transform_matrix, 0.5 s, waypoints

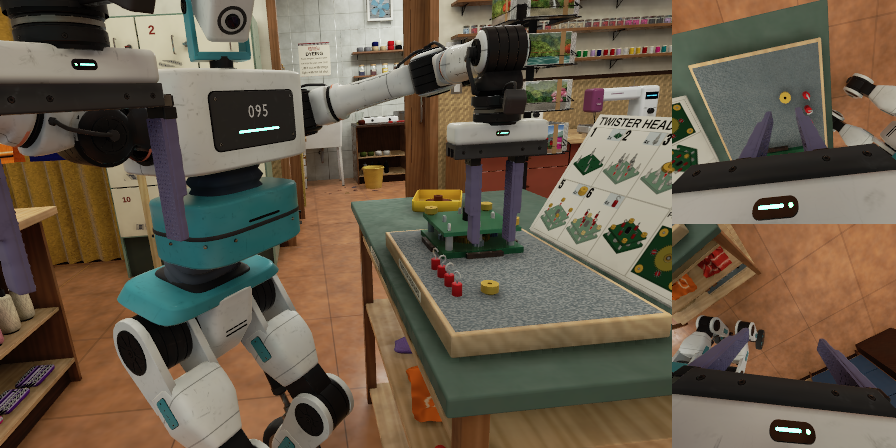R 330 -386 218, 0 0 -100, 0 -100 0, 128. L 535 77 125, -1 1 -100, -80 -60 0, 42. Base. Camera 707 -564 333, -56 78 -28, 82 57 -6
right matrix: 1.000 -0.001 0.000 0.330 -0.001 -1.000 -0.001 -0.386 0.000 0.001 -1.000 0.218; gripper: 0.128
left matrix: 0.601 -0.800 -0.006 0.535 -0.800 -0.601 0.005 0.077 -0.008 0.002 -1.000 0.125; gripper: 0.042
base: 0.000 0.000 0.000

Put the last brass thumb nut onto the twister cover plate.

right matrix: 1.000 -0.001 0.000 0.330 -0.001 -1.000 0.000 -0.386 0.000 0.000 -1.000 0.218
left matrix: 0.633 -0.774 -0.001 0.541 -0.774 -0.633 0.000 0.059 0.000 0.001 -1.000 0.074
